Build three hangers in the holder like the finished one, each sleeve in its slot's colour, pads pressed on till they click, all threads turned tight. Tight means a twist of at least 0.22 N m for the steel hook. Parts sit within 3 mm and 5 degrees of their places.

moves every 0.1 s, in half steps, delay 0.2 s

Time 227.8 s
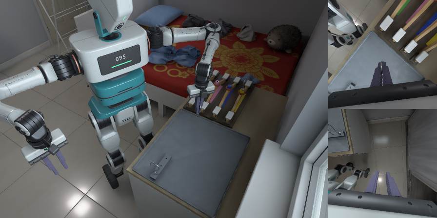C545 R399695357500600500428500431026e334636394 L543722464500600499596500527003e561645534

L553484590501526499500
L553484593501526499500
L550486593501526499500
L549488594500524500500
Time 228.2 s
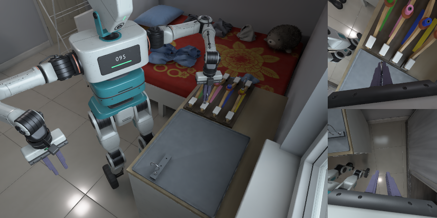C545 R399695357500600500428500431026e334636394 L556718487500600500600500506003e550644562

L549488594500524500500e443504565
L550486593501526499500e447506554
L550486590501526499500e451504541
L546488583501524499500e460504530
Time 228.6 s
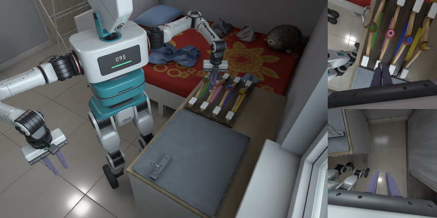C545 R399695357500600500428500431026e334636394 L566716506500600499599500490003e539644574

L541490572501520499500
L531492553501516499500
L525494537501512499500
L516496523
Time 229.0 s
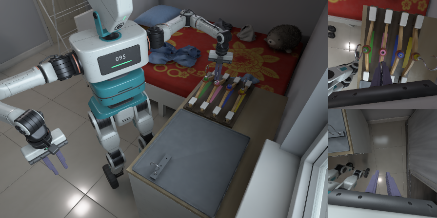C545 R399695357500600500428500431026e334636393 L576713524500600499596500472003e529645583

L510498516501504499500
hold
hold
hold
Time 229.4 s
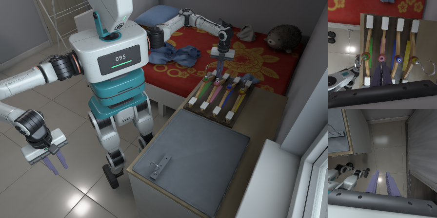C545 R399695357500600500428500431026e334636394 L578712528500600500595500468003e528645584

L504504507
L507510516
L504512513
L501512507
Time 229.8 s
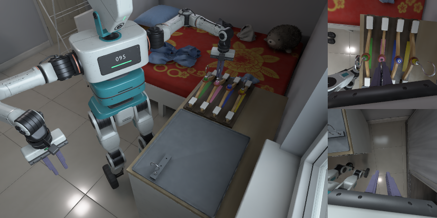C545 R399695357500600500428500431026e334636394 L579713530500600500595500468003e527645584

L501510501
L500508500
L499508499
L499508499
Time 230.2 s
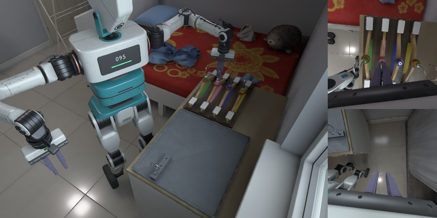C545 R399695357500600500428500431026e334636394 L579715530500600500595500468003e527645584

hold
L500504500500500500500
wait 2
L500504500500540500500e501504499
L500504500500580500500
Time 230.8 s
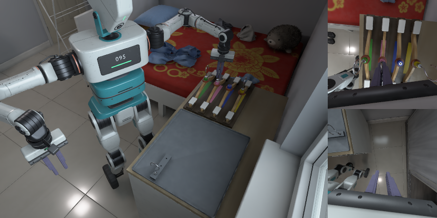C545 R399695357500600500428500431026e334636394 L579716530500600500595500468003e527645584

L500504500500594500500
L499504499500594500500e501500501
L499504499500594500500
L499504499500596500500e503502500
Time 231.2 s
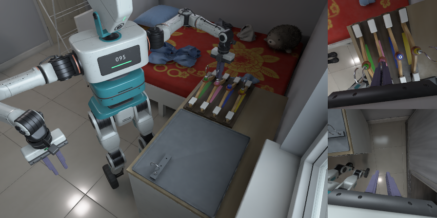C545 R399695357500600500428500431026e334636393 L579716530500600500563500423003e527645584

L499502499500596500500
L499502499500596500500
Re501500499 L500502500500594500500e501502499
L500502500500588500540
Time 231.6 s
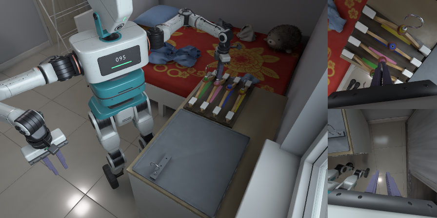C545 R399695357500600500428500431026e334637393 L579716530500600500496500400003e527644584

L500502500500556500540
L500502500500522500540
L500502500500504500540
L500500500500500500529
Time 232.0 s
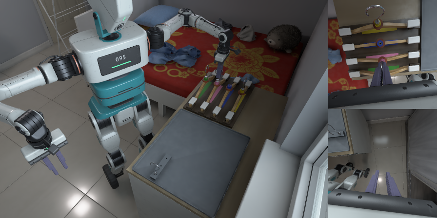C545 R399695357500600500428500431026e334637393 L579716530500600500448500415012e527644584

hold
hold
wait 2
L500500500500454500500
L500500500500410500500e503504500
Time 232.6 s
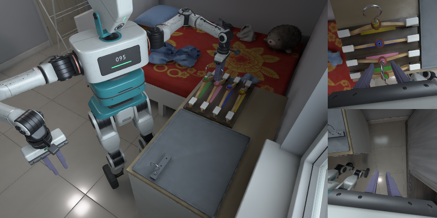C545 R399695357500600500428500431026e334637393 L579717530500600500446500416062e527644584

Re497492503 L500500500500396500500
L500500500500396500500e500504497
L500500500500396500500
L499500499499396501500
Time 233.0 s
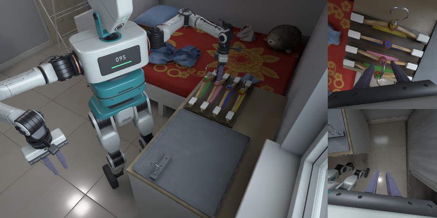C545 R399695357500600500428500431026e334635394 L579716530500600500507500400062e527645584

L499500499499394501500e500502500
L500500500500394500500
Re501502499 L501500501500396500500e501506499
L500500500500396500500
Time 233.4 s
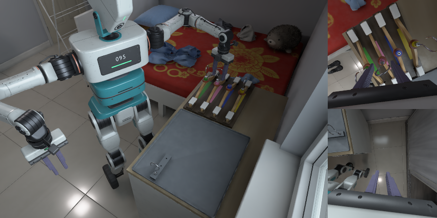C545 R399695357500600500428500431026e334636394 L579717530500600500577500436062e527645584

L500500500500394500500
L500500500500394500500e500502497
L500500500499396501500
L500500500499396501500
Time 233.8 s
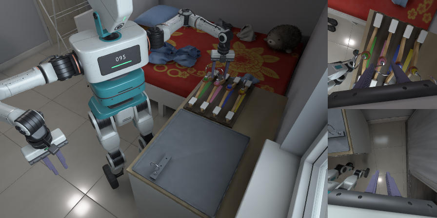C545 R399695357500600500428500431026e334636394 L579717530500600500599500512062e527645584

L500500500501396501500e500506500
L500500497500396500500
L500500500500394500500
L499500501500394500500e500500500
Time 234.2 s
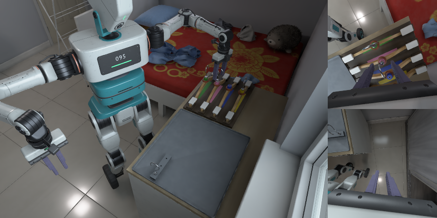C545 R399695357500600500428500431026e334635394 L579716530500600500568500573062e527646584

L500500500499396501500
L500500500499396501500e500502500
L500500500500394500500
L500500500500394500500e500502500
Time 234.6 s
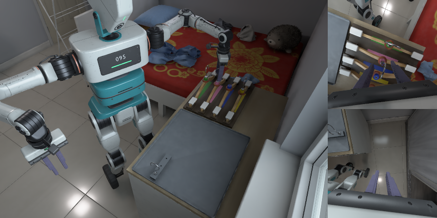C545 R399695357500600500428500431026e334636394 L579717530500600500494500600062e527646584

L500500500500396500500
Re501500499 L500500500500396500500e500506500
L500500500500396500500
L500500500499396501500
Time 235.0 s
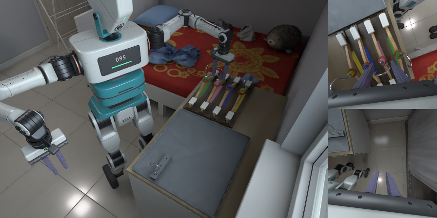C545 R399695357500600500428500431026e334636393 L579717530500600500418500557062e527646584

L500500500500394500500e500502500
L500500500500402500460
L500500500499438499460
L500500500500484500460
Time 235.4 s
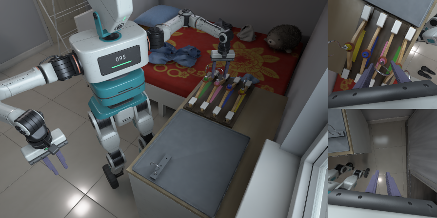C545 R399695357500600500428500431026e334637393 L579717530500600500401500489062e527646584

L500500500500540500460
Re501500499 L501500499500584500472e500504500
L500500500500602500500
L500500500500606500500
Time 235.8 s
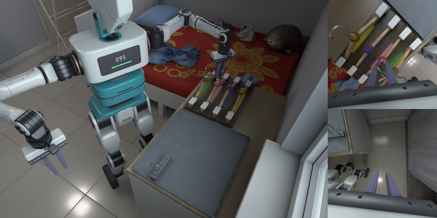C545 R399695357500600500428500431026e334637393 L579717530500600500401500485004e527646584

L500500500500606500500e500498500
Re497492503 L500500500500604500500
L500500500500604500500e501502499
L500500500500606500500
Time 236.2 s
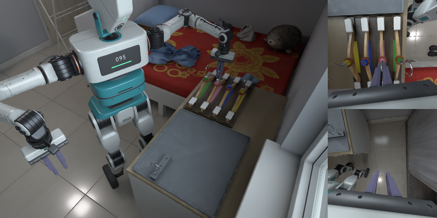C545 R399695357500600500428500431026e334636394 L579717530500600500421500561003e527645584

L500500500500606500500
L500500500500606500500e497504500
L500500500500604500500
L500500500500604500500
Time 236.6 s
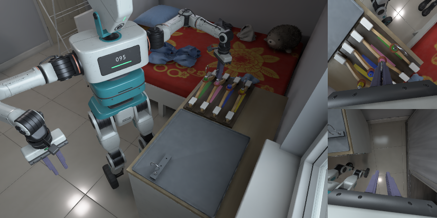C545 R399695357500600500428500431026e334636394 L579717530500600500479500598003e527645584

L500500500500606500500e500502500
L500500500500606500500
L500500500500606500500
L500500500499604499500e499496501
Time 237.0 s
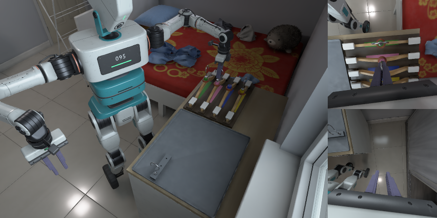C545 R399695357500600500428500431026e334636394 L579717530500600500564500577003e527646584

L500500500499604499500
L500500500500606500500e499504499
L500500500500606500500
L500500500500604500500
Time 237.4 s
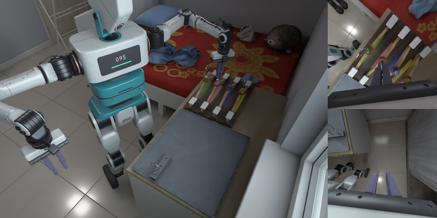C545 R399695357500600500428500431026e334636394 L579717530500600500600500507003e527645584

L500500500500604500500e499500499
L500500500500606500500
L500500500500606500500
L500500500500606500500e500500500
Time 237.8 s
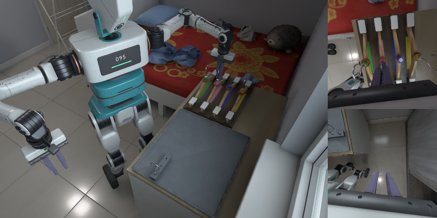C545 R399695357500600500428500431026e334635394 L579717530500600500574500433003e527645584

L500500500500606500500
L500500500500604500500e499502501
L500500500500604500500
L500500500500598500540
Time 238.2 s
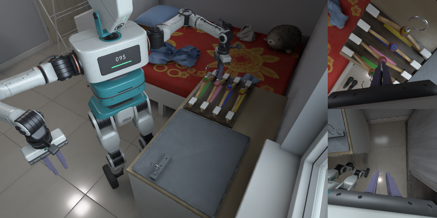C545 R399695357500600500428500431026e334636394 L579717530500600500512500401003e527644584

Re501500499 L500500500500562500540e500502500
L500500500500524500540
L500500500500506500540
L500500500500500500540
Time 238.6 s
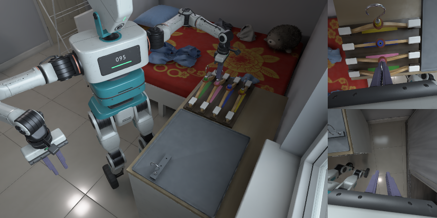C545 R399695357500600500428500431026e334636393 L579717530500600500448500414003e527644584

L500500500500500500540
hold
hold
hold
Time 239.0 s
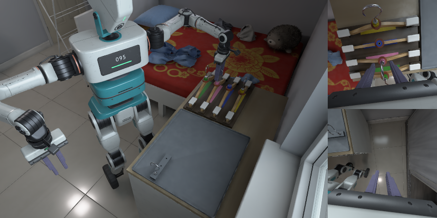C545 R399695357500600500428500431026e334636394 L579717530500600500446500416062e527645584

L500500500500454500500
L500500500500410500500e501500501
L501500499500396500500
Re501500499 L500500500500396500500e500504500
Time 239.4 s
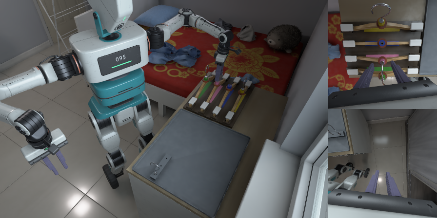C545 R399695357500600500428500431026e334636394 L579717530500600500477500403062e527644584

L500500500500396500500
L500500500500394500500
L500500500500394500500e499504499
Re499496501 L500500500500396500500
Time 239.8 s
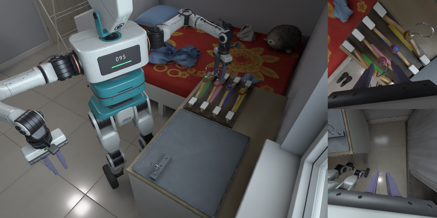C545 R399695357500600500428500431026e334636393 L579717530500600500555500416062e527644584

L500500500500396500500e500502500
L500500500500394500500
L499500499500394500500e499504499
L499500499500396500500
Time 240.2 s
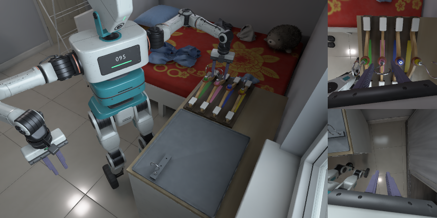C545 R399695357500600500428500431026e334636394 L579717530500600500598500482062e527645584

L500500500500396500500
L501500501499396501500e500502500
L500500500499396501500
L500500500500394500500e500504500
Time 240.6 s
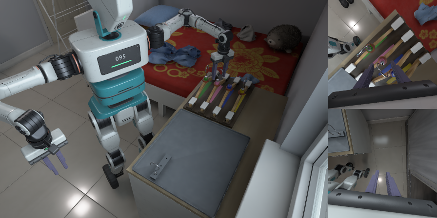C545 R399695357500600500428500431026e334635394 L579717530500600500587500550062e527645584

L500500500500394500500
Re501500499 L500500500500396500500e500504500
L500500500500396500500
L500500500500396500500
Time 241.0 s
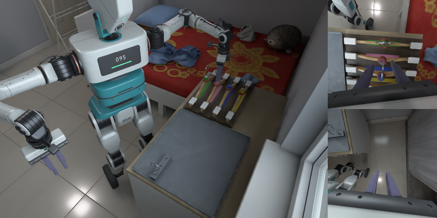C545 R399695357500600500428500431026e334636393 L579717530500600500514500599062e527646584

L500500500499394501500e500502500
L500500500499394501500
L500500500500396500500e497508500
L500500500500396500500
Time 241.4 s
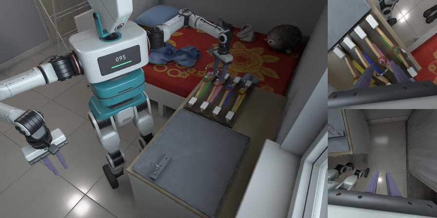C545 R399695357500600500428500431026e334637393 L579717530500600500438500579062e527645584

L500500500500394500500
L500502500500394500500e500504500
L499500499500396500500
L500498500500404500460
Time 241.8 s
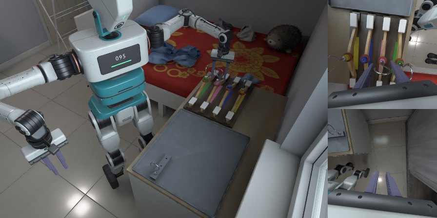C545 R399695357500600500428500431026e334636394 L579717530500600500400500509062e527646584

L500498500500438500460
L500500500500484500460
L500502500500540500500e499504501
L500502500500584500460
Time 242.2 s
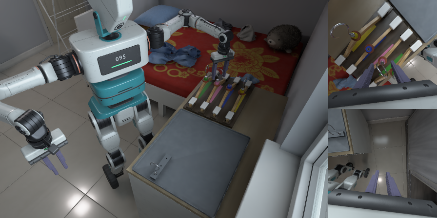C545 R399695357500600500428500431026e334636394 L579717530500600500407500463062e527646584

L500500500500602500461e499500501
L500500500500604500500
Re501500499 L500500500500604500500e500502500
L500500500500606500500
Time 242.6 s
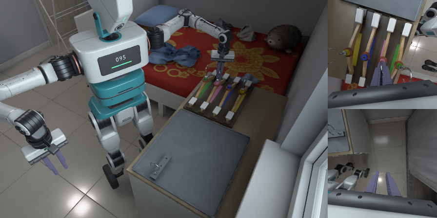C545 R399695357500600500428500431026e334637393 L579717530500600500406500534004e527646584

L500500500500606500500
L500500500500606500500e500498500
Re497492503 L501500499500604500500
L501500499500604500500e500502500
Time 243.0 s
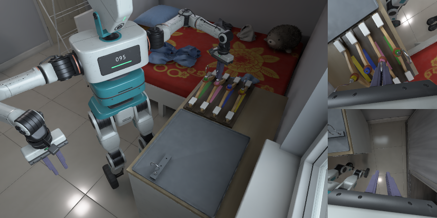C545 R399695357500600500428500431026e334637393 L579717530500600500460500592003e527645584

L500500500500606500500
L500500500499606499500
L500500500499604499500e497502500
L500500500500604500500
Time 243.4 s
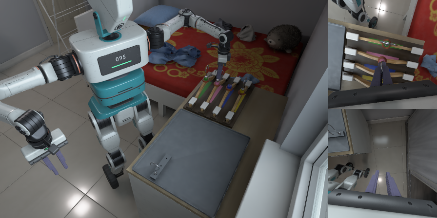C545 R399695357500600500428500431026e334636394 L579717530500600500538500592003e527645584

L500500500500606500500
L500500500500606500500e500500500
L500500500500606500500
L500500500500606500500e499504499
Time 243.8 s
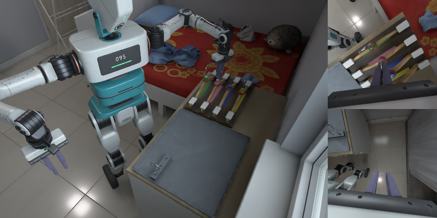C545 R399695357500600500428500431026e334636394 L579717530500600500593500536003e527645584

L500500500500604500500
L500500500500604500500
L500500500500606500500e499498501
L500500500500606500500
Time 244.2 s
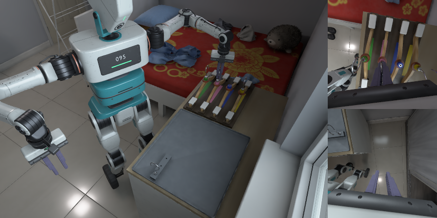C545 R399695357500600500428500431026e334636394 L579717530500600500591500458003e527645584

L500500500500604500500e499502501
L500500500500604500500
L500500500500606500500
Re501500499 L500500500500606500500e499502501
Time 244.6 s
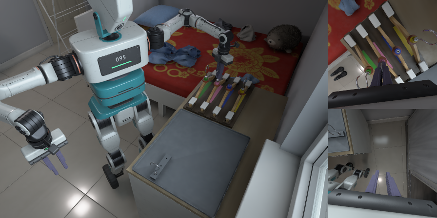C545 R399695357500600500428500431026e334636394 L579717530500600500532500405003e528645584

L500500500500606500500
L500500500500598500540
L500500500500562500540
L500500500500524500540
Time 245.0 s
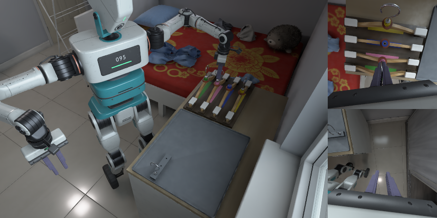C545 R399695357500600500428500431026e334636393 L579718530500600500463500407003e527644584

L500500500500506500540
L500500500500500500540
L500500500500498500533
hold
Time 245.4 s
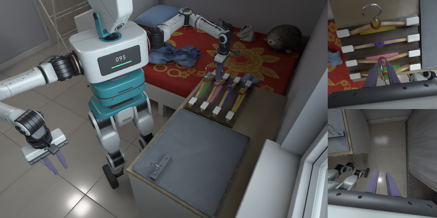C545 R399695357500600500428500431026e334636394 L579718530500600500446500416043e528644584

hold
hold
Re501500499 L500500500500456500500e499508501
L500500500500410500500
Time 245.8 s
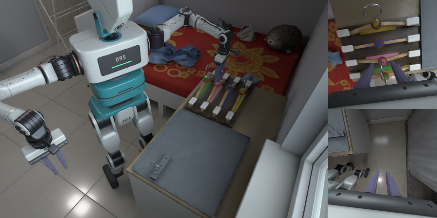C545 R399695357500600500428500431026e334636394 L579718530500600500446500416062e528644584

L500500500500396500500
L500500500500396500500e500502503
Re499496501 L500500500500396500500
L500500500500396500500e497504500
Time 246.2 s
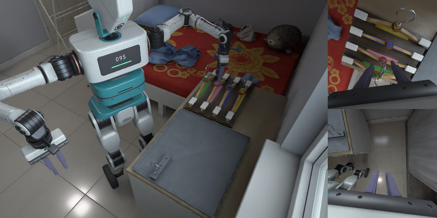C545 R399695357500600500428500431026e334637393 L579718530500600500517500401062e527645584

L500500500500394500500
L500500500500394500500
L500500500500396500500e500502500
L499500499500396500500
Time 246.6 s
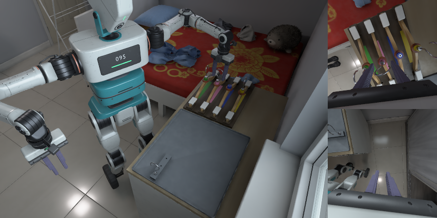C545 R399695357500600500428500431026e334636394 L579718530500600500583500445062e527644584

L500500500500394500500e499506499
L500500500499394501500
L500500500499396501500
L500500500500396500500e499502499
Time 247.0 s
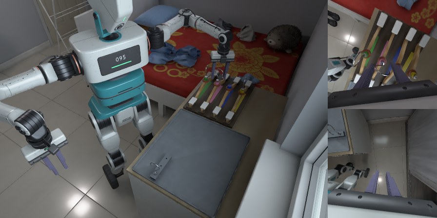C545 R399695357500600500428500431026e334636394 L579718530500600500599500512062e527645584

L500500500500396500500
L500500500500396500500
L500500500500394500500e501502499
L499500499500394500500
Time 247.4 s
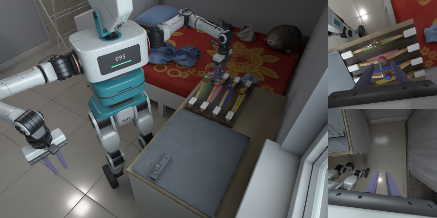C545 R399695357500600500428500431026e334635394 L579718530500600500552500585062e527645584

L500500500499396501500e500504500
L500500500499396501500
L500498500500394500500e500504500
L500500500500396500500
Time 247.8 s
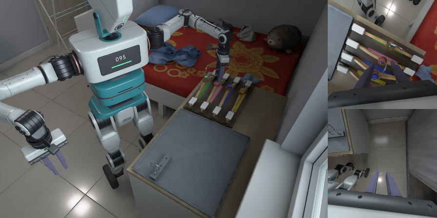C545 R399695357500600500428500431026e334636394 L579718530500600500484500599062e527645584

L500500500500396500500
L500500500500394500500e499506499
L500500500500394500500
L500500500500396500500
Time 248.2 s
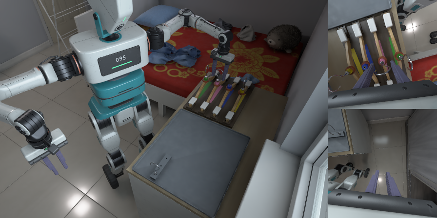C545 R399695357500600500428500431026e334636394 L579717530500600500412500548062e527646584

L500500500500396500500e499500501
L500500500499402499460
L500500500500438500460
L500500500500484500460
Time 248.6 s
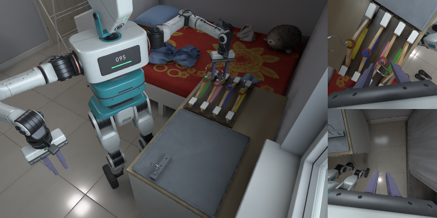C545 R399695357500600500428500431026e334636394 L579717530500600500402500480062e527646584

L501500499500540500500e499504501
L500500500500584500460
L500500500500602500470
L500502500500604500500e497502500
